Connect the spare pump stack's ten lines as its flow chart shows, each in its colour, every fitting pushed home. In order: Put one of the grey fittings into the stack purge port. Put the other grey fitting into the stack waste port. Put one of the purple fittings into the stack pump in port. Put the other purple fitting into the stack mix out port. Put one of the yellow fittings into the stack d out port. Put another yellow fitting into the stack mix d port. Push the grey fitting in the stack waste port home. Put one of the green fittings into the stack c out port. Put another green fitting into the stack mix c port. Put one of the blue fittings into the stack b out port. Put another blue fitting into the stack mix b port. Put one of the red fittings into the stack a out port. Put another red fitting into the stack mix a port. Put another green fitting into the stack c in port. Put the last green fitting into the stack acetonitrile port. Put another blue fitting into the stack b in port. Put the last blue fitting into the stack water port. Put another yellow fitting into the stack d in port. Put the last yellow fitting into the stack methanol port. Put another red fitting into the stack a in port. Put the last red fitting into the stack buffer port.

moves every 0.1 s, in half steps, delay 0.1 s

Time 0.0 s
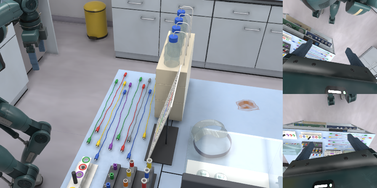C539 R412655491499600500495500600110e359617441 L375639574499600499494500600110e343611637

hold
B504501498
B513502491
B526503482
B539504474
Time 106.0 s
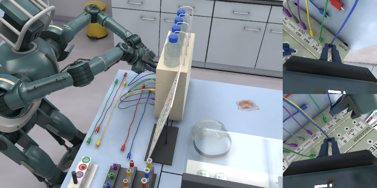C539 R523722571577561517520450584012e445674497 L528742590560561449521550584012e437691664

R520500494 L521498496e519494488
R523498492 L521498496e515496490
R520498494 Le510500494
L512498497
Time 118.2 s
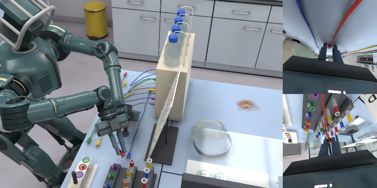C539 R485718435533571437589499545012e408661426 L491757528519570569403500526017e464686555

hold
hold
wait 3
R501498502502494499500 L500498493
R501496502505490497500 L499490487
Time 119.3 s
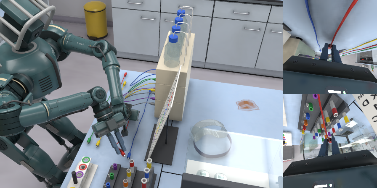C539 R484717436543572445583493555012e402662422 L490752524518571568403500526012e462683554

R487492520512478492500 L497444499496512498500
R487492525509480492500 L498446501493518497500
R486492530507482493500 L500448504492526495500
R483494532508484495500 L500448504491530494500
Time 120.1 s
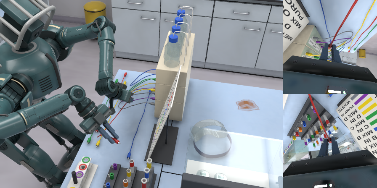C539 R478713448562572471563476574012e388668414 L489729525543575550418511556012e462660568

R486492533507488496500 L497452502491530494500
R487494528505488497500 L498458504491526494500
R490496521505490497500e487500499 L498466504492520495500
R494498516503494498500 L498476501496514498500
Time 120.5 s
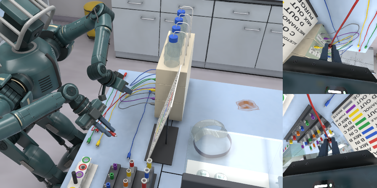C539 R475712455567571481555470578012e384670413 L489719526556576532433519572012e461652579

L500488500499506498500
R499500503
R500500500
hold
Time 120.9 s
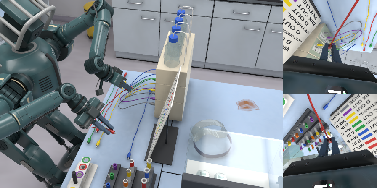C539 R474712457568571483552468579012e384670413 L489715526560576527438521576012e460649582

hold
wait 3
L500500500500502500500
hold
hold
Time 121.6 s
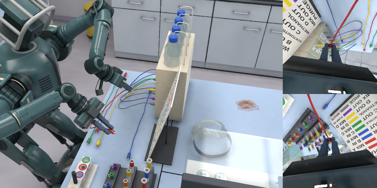C539 R474712457568571483552468579012e384670413 L489715526560576527439521576012e460650583

B500502500
B500508500
R500500500 B500516501
B500523501
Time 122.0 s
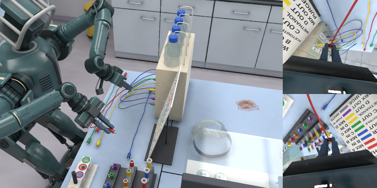C539 R474712459568571484552468579012e384670414 L489715528560576527439521576012e460649584

B500528501
B500530501
B500529501
B500526501
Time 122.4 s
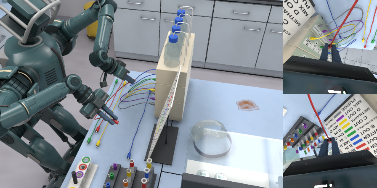C539 R478712471568571484552468579012e387670425 L492715540560576527438522576012e463649595

B500520501
B500513501
hold
L499500498
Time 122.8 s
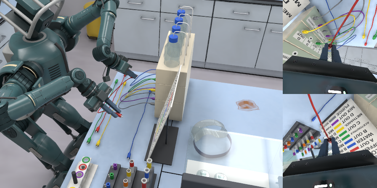C539 R480712480568571484552468579012e390670434 L494715549560576527438522576012e465649605

hold
hold
hold
R505500518 L503500512499504498500
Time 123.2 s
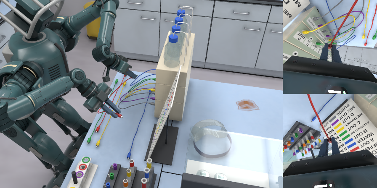C539 R480712479568571484552468579012e389670434 L494715548560576527438522576012e465649605

R509498540502498499500 L507500526497508499500
R515496564502494499500 L513500542496512498500
R520496580503494498500 L516500551496514498500
R522498590505494497500e569458544 L516502559494516499500
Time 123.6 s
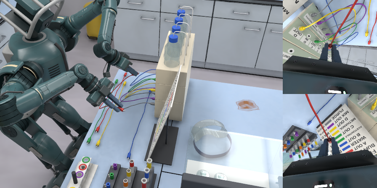C539 R482711489569571486550467580012e396666437 L496715555563575521444524579012e466649612

R523496599504492495500e572456553 L518502565493518497500
R523494602502492496500e574462559 L518500569493520497500
R523496599503492498500e572472563 L519500566495520496500
R524498601505492497500e568476568 L519500566495518496500
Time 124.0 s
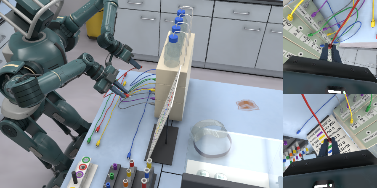C539 R487710511572569491545464582012e412657449 L500715569566575508457529585012e465650633

R524496604505492497500 L517500567493518497500
R523494602505492497500 L516500566493518497500
R524494601503492498500 L516500566495518496500
R523496599503492498500 L518500565495518496500
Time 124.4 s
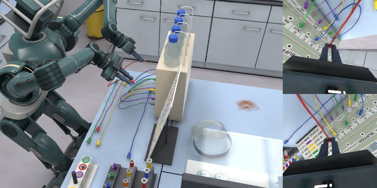C539 R493709534573568498539460583012e427652464 L504715584568573495470535589012e459657657

R523496602505492497500e542494580 L518500565493520497500
R523496599504494495500 L516502566493520497500
R523494599504492495500 L517500567494518494500
R523496599505492497500 L517500567495518496500
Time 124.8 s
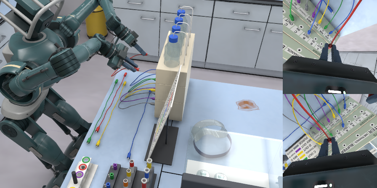C539 R498709556575566503534457584012e436651482 L508715598569570481485540591012e447671678

R525496598503492498500 L518502565495518496500
R526498593503492498500 L521506558493518497500
R528502580504492495500 L522514545493518497500
R533508559504494495500 L525524527495518496500
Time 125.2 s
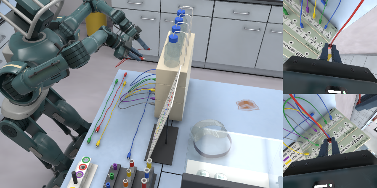C539 R504708577576565509528455584012e443654499 L512716612567567468499545589012e433687689

R538512540503494498500 L528536510498516497500
R541518523503494498500 L532548491496516498500
R543522511503494498500 L535554477496516498500
R541522505503494498500 L534554476496514498500e535496487
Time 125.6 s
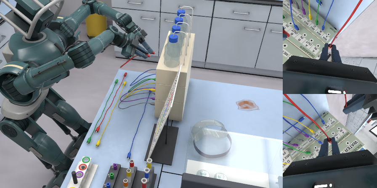C539 R512711585577563514524452584012e446660508 L519725612564564457511548587012e431691691

R538520504503496498500 L531548478496512498500
R531516504 L524540482496508498500
R520512501502498499500 L516526488498506497500
R509504499 L507514493
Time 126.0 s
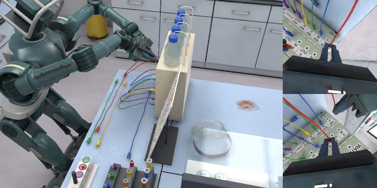C539 R520716586577562517521450584012e449665509 L525735608561561450519550585012e438690688

hold
R500500500
hold
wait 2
R510510508 L503510491498502501500
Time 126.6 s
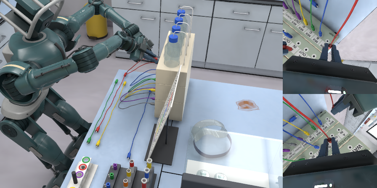C539 R520716586577561518520450584012e449666509 L526736607561561450520550584012e439690687

R521522518 L506520480
R526530522499500498500 L509526473
R525526520 L510524472
R521518510 L509518477
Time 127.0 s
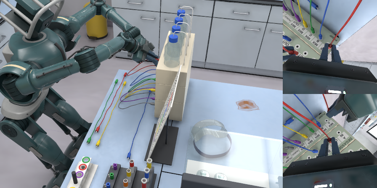C539 R524720589577561518520450584012e450669513 L527739604560561449520550584012e443689685

R518506503500498500500 L510512486
R517500496 L512504492
R518500495 L511500495
R520500494 L515500497
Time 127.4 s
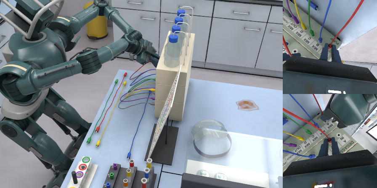C539 R528722590577561518519450584012e451673515 L530742600560561449520550584012e447689682

R522498493 L519500497
R520498494 L519500497
L521498496500500500500
L519498497
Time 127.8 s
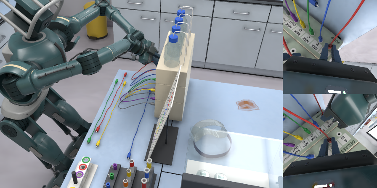C539 R531722589576562518520450585012e451674516 L532742599560562449520550584012e449688680

hold
hold
hold
R518498495 L519498497
R526498493 L526498495
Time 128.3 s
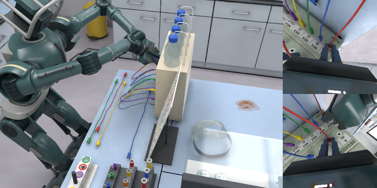C539 R531722589576562518520450585012e451674516 L533742599559562449520550584012e450687680

R532498491 L532498494
R536498489 L534498494
L534498494
R536496489
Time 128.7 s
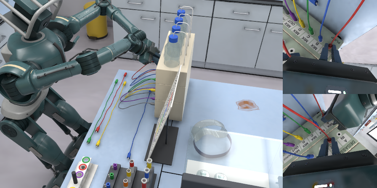C539 R531722590575563519520451585012e451675516 L533742599558563449520550584012e451687679

hold
hold
R522498493 L519498497
R508500497500504493510 L507498500498498494510
R504500500500504496507 L503498501498498494507
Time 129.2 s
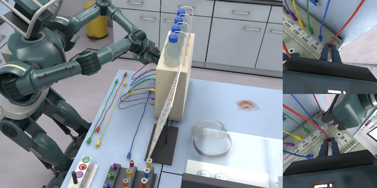C539 R531722589575563519520451585012e451674516 L533742599558563449520550584012e451687679

R496502505 L500500500
R495498503501500497500
R496498500 L497496502
R488492496 L490492506
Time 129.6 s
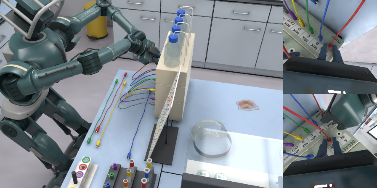C539 R531722589577561518520450584019e451674516 L534742599560561449520550584019e450688680

R477482494 L484482515
R464472492498502501500 L474468522500498500500
R456466490498506501500 L468460528501494502500
R446464487498514504500e482452497 L461446532504488502500
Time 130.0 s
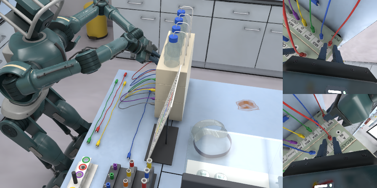C539 R526719588577561517520451585019e450670513 L530738602560561449520550584019e445688683

R443466485495522508500e478454507 L459436536507482503500
R439470482494528509500 L457428537508476505500
R439476475493532512500 L458428534509472506500
R439484461493532512500 L466436529509472506500
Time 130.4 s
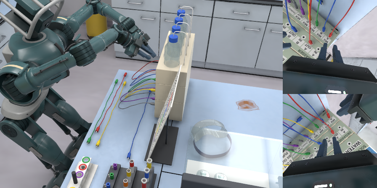C539 R514711585576565504535454582019e446660514 L521725610565565460507547588019e435690689

R438494445492532510500 L475450523508478505500
R439504427492530510500 L484470512505486504500
R438510414495528510500 L489486505502492503500e501486497
R437514405495530510500 L486496497504492502500
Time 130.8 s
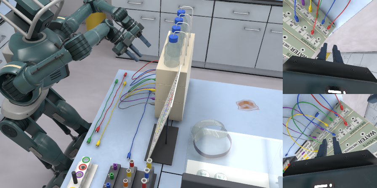C539 R500709573569570483557462573019e443654512 L514714615568569475491542590019e434688689

R437516402494530509500 L480502491504486502500
R437516402494528509500 L470508486505480504500
R436518401493528512500 L459508481509474506500
R435516402493530512500 L451510479510470505500
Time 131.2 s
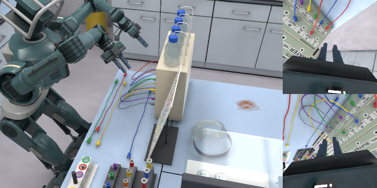C539 R486712553559573466573469560019e440650500 L510714613568571484481539590019e436685688

R436516403495530510500e480486451 L445510478510466505500
R434516405495530510500 L443512477510466508500
R433516403494530509500 L443510477510466508500
R434516405494528509500e474494445 L445510478512466507500
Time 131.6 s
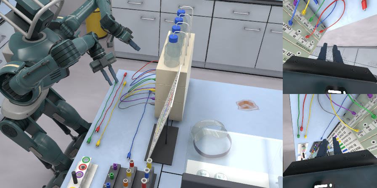C539 R471716531544575452587477544019e436647489 L498716609566575507457530585019e447674679

R434516405493528512500e460478452 L443512477512464507500
R435516406495528510500e455480453 L442512476510464508500
R433516407495530510500e462494444 L442510476510466508500e535442406
R437518410495530510500e468508442 L442510476510466508500e519432400
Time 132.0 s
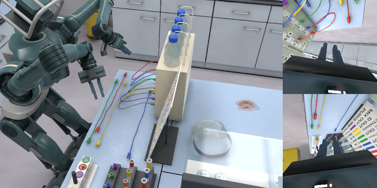C539 R456719511528575440595485526019e428644477 L485719604557576530435520573019e459662661

R443524415494528509500e473514446 L442510476510464508500e508432397
R457536433494526509500e492520462 L445514478510466508500e508452402
R474550452494524509500e513528480 L451520479509468506500e509470411
R493566471495522508500e535538499 L464536485509470506500e509484418
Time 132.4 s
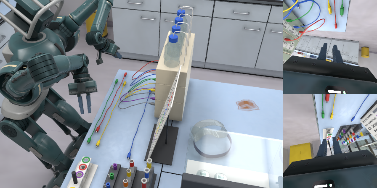C539 R444724493509574433600492505019e422647466 L472721599543576550417511555019e462648639

R505576485497522507500e548546512 L478550488509472506500e517506430
R510576494497520507500e552548519 L495564492506476506500e531530444
R514570496496516505500e547558510 L507574496506480506500e537544455
R511556498498512504500e535552503 L511574498506482506500e538556466
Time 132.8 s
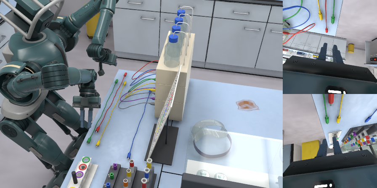C539 R444740488494572431599498489019e432656468 L467731596528573562407504536019e466649623

R506542498499508503500 L511568498505484504500e535562477
R504520500500504500500 L509554499504486502500e527550483
R502504499500502500500 L507538500501490502500e515530486
R500500500 L503520498
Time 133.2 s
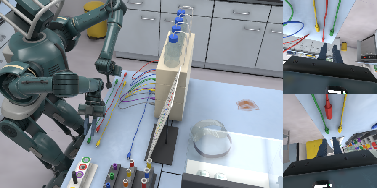C539 R446749488487570430598500482019e437664469 L469746595517571568403500524019e473662617

L502506499500500500500
hold
hold
hold
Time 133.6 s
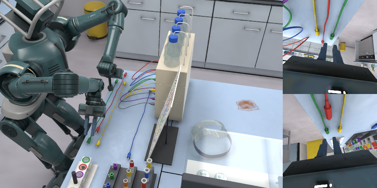C539 R446749488487570430598500481019e438664469 L470749595515571569402500522019e474663615

hold
hold
L499498498
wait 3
R497514502500504500500 L498516501
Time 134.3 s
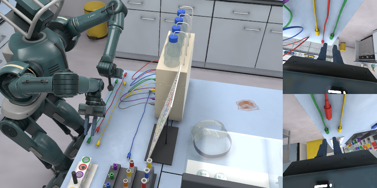C539 R446749488487570430598500481019e438664469 L470748595515571569402500522019e474663615

R495530503500508500500 L498530501500498500500
R497534502500506500500 L500534500
R498530501500504500500 L500532500
R498524501 L500526500
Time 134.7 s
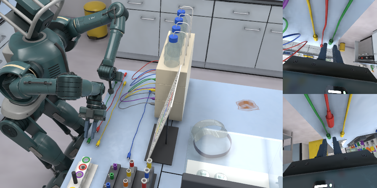C539 R445755488484570431597500477019e440668469 L469754595515571569402500521019e476667614

R500520500 L500520500
R500512500 L500512500
hold
hold
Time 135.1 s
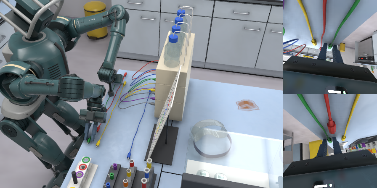C539 R445758488484570430597500477019e441671470 L469757595515571569402500521019e477669612

R500506500503500501497 L500506500500500500497
hold
R502506499502500499484 L500506500498500501482
hold
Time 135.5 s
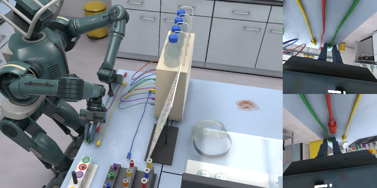C539 R444758488483570431597501477014e441671470 L469757595515570570402500521014e477670612

hold
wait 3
R506494501 L501492497
R507478503 L501478494
R505454504502498499500 L501456494500502500500
